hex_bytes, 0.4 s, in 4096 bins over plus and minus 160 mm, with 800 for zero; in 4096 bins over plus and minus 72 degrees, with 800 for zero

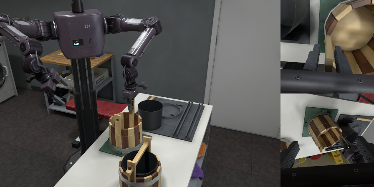R -381 562 1129, 43 82 37, -2 -40 92, 110. L -61 753 1318, 0 100 0, -38 0 -93, 27. Base. Camera 1778, -1 45 89, 100 1 0

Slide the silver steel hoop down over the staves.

8007FA8008008008000008157434A180180075AC0E800800800
